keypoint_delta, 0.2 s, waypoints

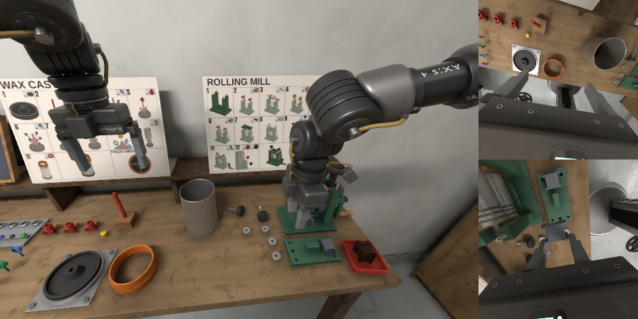R 142 348 306, 0 100 0, 11 0 -99, 41. L -268 205 322, 0 100 0, 100 0 10, 110. Base. Camera 497, 0 52 85, 100 0 0

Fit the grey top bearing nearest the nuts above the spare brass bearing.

R501447523503501489500501509 L500500500 B500500500
